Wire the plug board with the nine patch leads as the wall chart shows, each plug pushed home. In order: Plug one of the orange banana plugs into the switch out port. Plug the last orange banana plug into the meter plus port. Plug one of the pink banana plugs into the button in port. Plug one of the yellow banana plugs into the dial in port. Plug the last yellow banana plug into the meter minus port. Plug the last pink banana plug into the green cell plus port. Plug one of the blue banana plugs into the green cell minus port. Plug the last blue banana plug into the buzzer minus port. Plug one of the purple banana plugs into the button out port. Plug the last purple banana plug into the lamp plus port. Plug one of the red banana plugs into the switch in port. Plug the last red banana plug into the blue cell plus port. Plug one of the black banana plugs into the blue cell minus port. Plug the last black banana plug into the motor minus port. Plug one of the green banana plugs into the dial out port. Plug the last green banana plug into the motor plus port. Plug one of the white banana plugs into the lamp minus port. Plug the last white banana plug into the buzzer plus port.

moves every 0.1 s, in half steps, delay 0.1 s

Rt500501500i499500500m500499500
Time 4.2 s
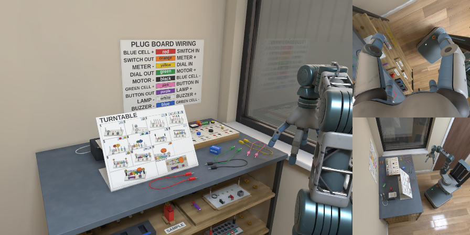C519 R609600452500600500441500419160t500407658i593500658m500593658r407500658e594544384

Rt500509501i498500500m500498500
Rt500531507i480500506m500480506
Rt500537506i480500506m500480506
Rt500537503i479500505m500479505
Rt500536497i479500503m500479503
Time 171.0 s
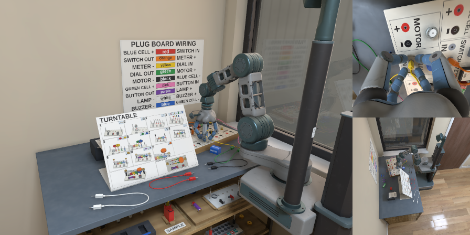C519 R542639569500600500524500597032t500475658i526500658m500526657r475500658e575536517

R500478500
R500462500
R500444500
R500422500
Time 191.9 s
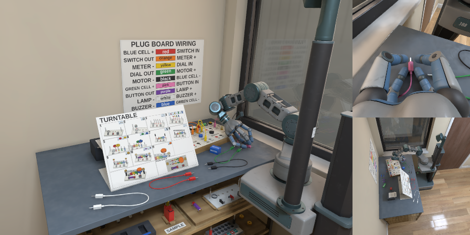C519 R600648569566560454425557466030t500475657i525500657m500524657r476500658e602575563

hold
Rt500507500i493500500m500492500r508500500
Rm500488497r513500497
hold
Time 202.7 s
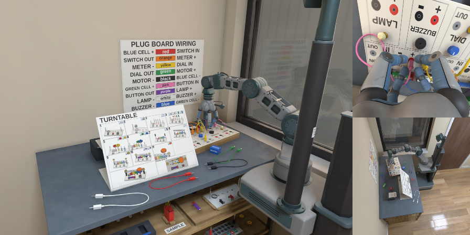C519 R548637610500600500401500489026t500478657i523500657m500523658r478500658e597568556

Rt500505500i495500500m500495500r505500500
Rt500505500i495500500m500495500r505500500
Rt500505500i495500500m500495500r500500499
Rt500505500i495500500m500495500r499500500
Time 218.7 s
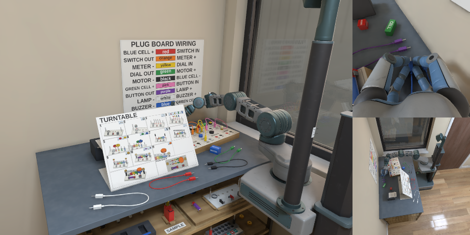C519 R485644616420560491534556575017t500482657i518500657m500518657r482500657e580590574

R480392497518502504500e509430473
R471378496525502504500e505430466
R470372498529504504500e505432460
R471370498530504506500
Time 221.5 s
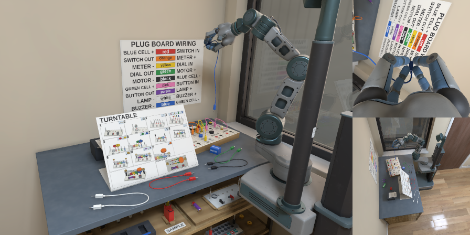C519 R546518582440542568507418557017t500482657i518500657m500518657r482500657e624536507

R616504443514504469500
R609512444513504470500
R608524446511504471500
R603540448509504471500
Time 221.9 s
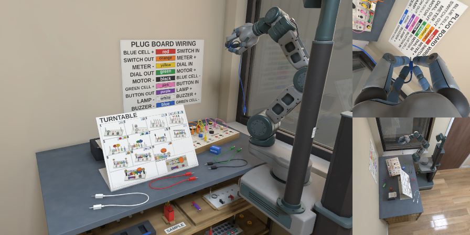C519 R570520571450545574490412547017t500482657i518500657m500518657r482500657e626544488

R596552453506504475500
R590562455503502478500
R584564457501502480500
R571564462500504481500
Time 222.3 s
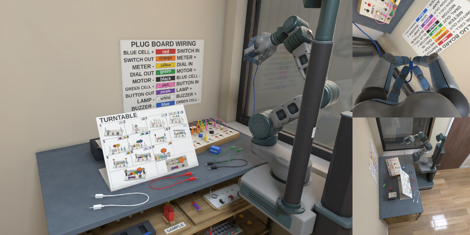C519 R588530562459548577477412543017t500482657i518500657m500518657r482500657e631555474

R554560468498504484500
R542550474498502488500
R539534479499502492500
R534518481498500494500
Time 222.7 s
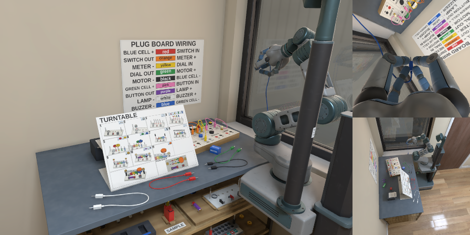C519 R602543554466552578468415542017t500482657i518500657m500518657r482500657e635567466

R526506484
R516500492
R508498497
hold
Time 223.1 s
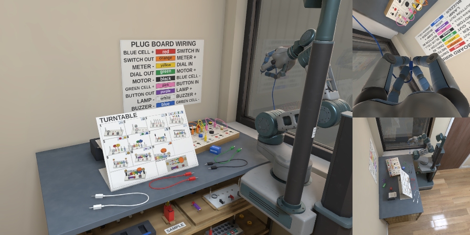C519 R607545551466553578467416543017t500482657i518500657m500518657r482500657e637569464

hold
hold
hold
hold
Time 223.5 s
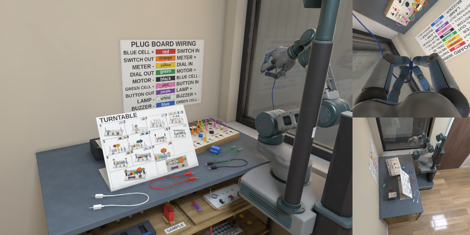C519 R607545551467553578467416543017t500482657i518500657m500518657r482500657e637569464

hold
hold
hold
hold
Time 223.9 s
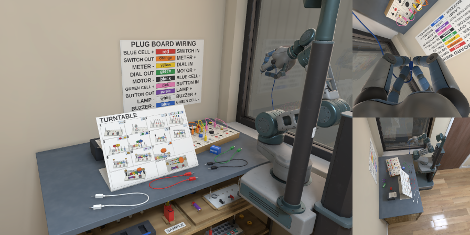C519 R607545551467553578467416543017t500482657i518500657m500518657r482500657e637569464

hold
hold
hold
hold
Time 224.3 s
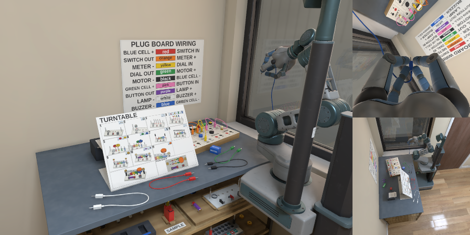C519 R607545551467553578467416543017t500482657i518500657m500518657r482500657e637569464

hold
hold
hold
hold
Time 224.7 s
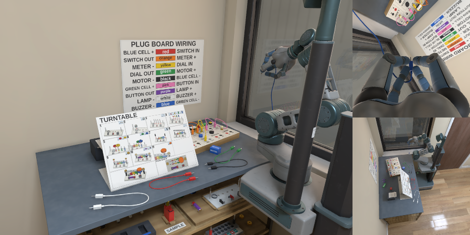C519 R607545551467553578467416543017t500482657i518500657m500518657r482500657e637569464

hold
hold
hold
hold
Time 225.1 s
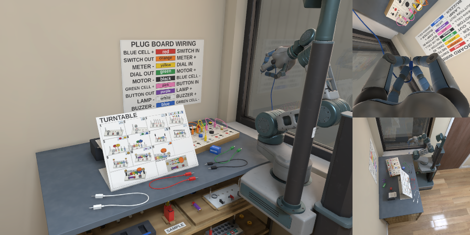C519 R607545551467553578467416543017t500482657i518500657m500518657r482500657e637569464

hold
hold
R484516504497500497500
R468534505494498496500
R458544507494496494500
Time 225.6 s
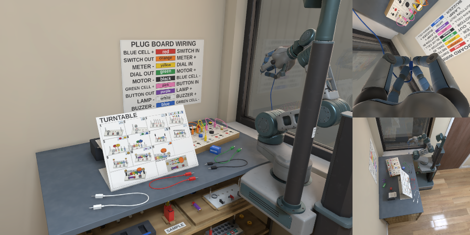C519 R606546552467554577466417544017t500482657i518500657m500518657r482500657e636569464

R458546509491496493500
R464552507491496493500
R472556506491496493500
R486560503491496493500
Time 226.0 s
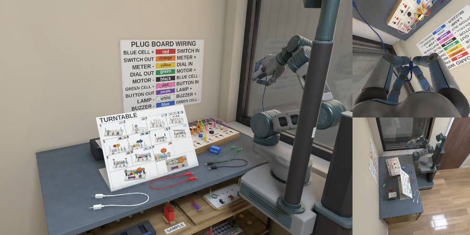C519 R598556553468560573461421548017t500482657i518500657m500518657r482500657e633571463

R493564505491494493500
R485568523489490487500
R473568544489486481500
R464564564491484476500e533444562
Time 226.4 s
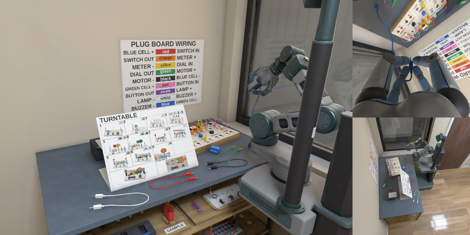C519 R595570555469567567453427551017t500482657i518500657m500518657r482500657e636573463

R457560571493482475500e535428581
R456558573494482477500
R457562571497484480500
R460568565498484484500
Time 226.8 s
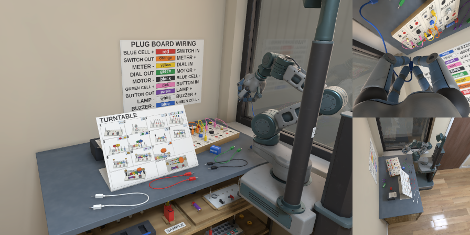C519 R586583569474576559435440548017t500482657i518500657m500518657r482500657e644559479

R458572560500486487500
R461576557501488491500
R460578553504488494500
R461580552504488494500
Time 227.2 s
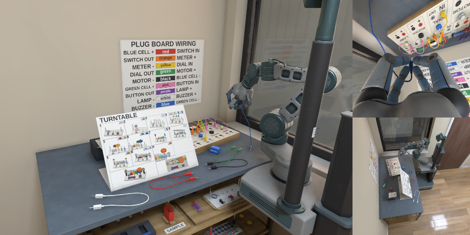C519 R578599582476580556425449542017t500482657i518500657m500518657r482500657e641543493

R464580553504488494500
R465582551504488494500
R464584549505490496500
R465582551505490496500
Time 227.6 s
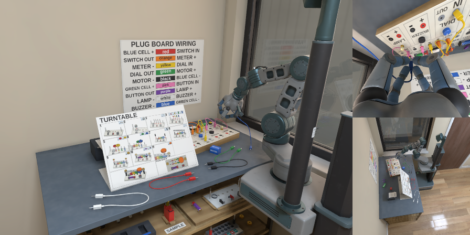C519 R570616593476580555419452534017t500482657i518500657m500518657r482500657e627535506

R464574553502490495500
R465550555503494497500
R465528555
R470516547
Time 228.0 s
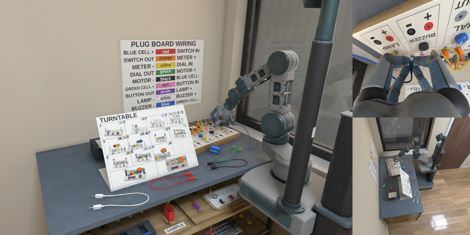C519 R562631603475580555416454528017t500482657i518500657m500518657r482500657e611533523

R477514536
R487508522
hold
hold
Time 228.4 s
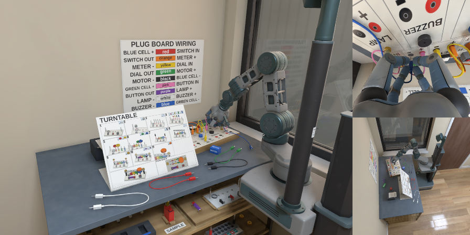C519 R557634611475579556416454528017t500482657i518500657m500518657r482500657e604535531

hold
hold
R500504500501498502500
R499508498499498503500
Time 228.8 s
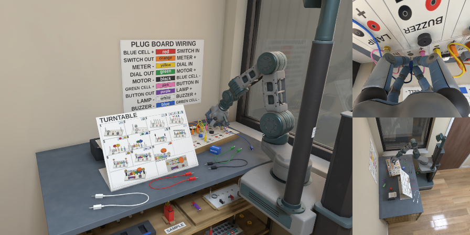C519 R557634611475579556416453527017t500482657i518500657m500518657r482500657e604535531

R500510500
R500508500
R500508500
R502508499
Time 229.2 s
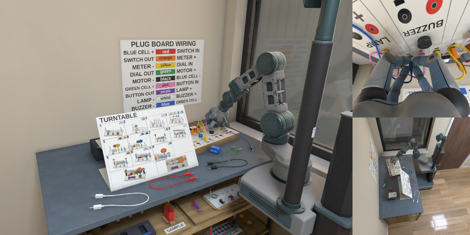C519 R557636611473579555416453527017t500482657i518500657m500518657r482500657e604535532

R500506500
R500506500
hold
hold
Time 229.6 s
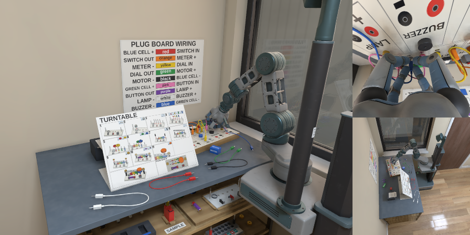C519 R557637611473579556416453527017t500482657i518500657m500517657r482500657e604535533

hold
R500508500
R500512500
R500514500
R500514500
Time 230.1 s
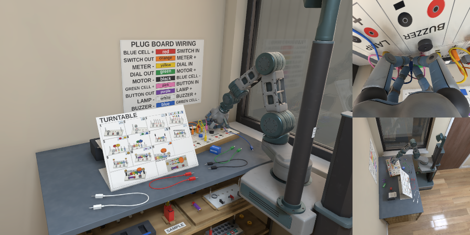C519 R557638611473578556416452527017t500482657i518500657m500517657r482500657e603536533

hold
hold
R500508500
hold
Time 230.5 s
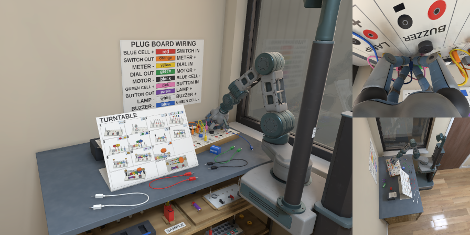C519 R557639611473578556416452527017t500482657i518500657m500517657r482500657e603536533

Rt500494500i506500500m500507500r493500500
Rm500509500r492500500
Rm500510501r491500501
R500502500497498497500t500495501m500508501
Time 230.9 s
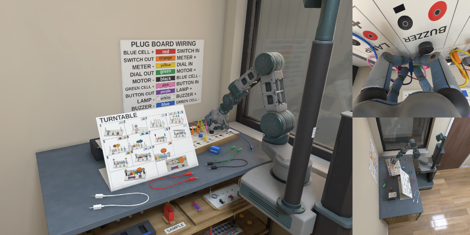C519 R557639611473579556416453527024t500479656i522500657m500522656r477500657e603536534

R499500503495494493500i503500501r499500501
R498496505488488485500t500494502i503500501m500504501r501500500
R497492510479480476500t500494502i504500501
R495490515470472468500t500495502i502500501
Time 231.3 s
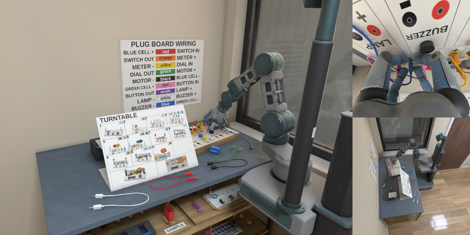C519 R557639611476584549411461524031t500476657i524500657m500526657r475500658e603536534

R492488518462464465500t500500501m500503502
R490490519457458464500t500502500i499500500m500502502
R490492519456458467500t500503499
R491496516461462474500m500501501
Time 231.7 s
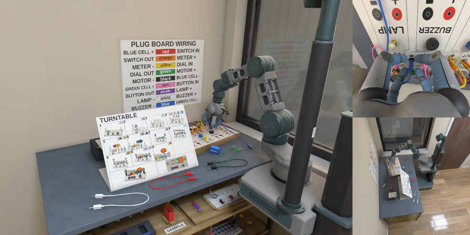C519 R556637614490598519401489505033t500474658i525500658m500526658r476500657e598541544

R493500511470470481500
R496500508484484491500m500501501
R497500503495494498500r497500501
Rm500500501
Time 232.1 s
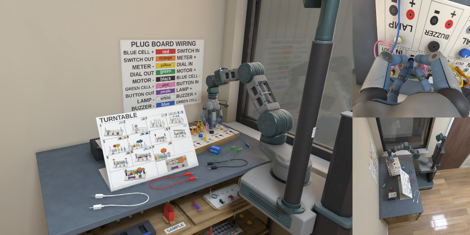C519 R556637615500600500401500489032t500475658i525500658m500526658r478500656e590549555

R499502503500500500500m500500499r496500502
R499502503m500499499r495500502
Rr495500502
Rt500505500i495500500m500494500r502500501
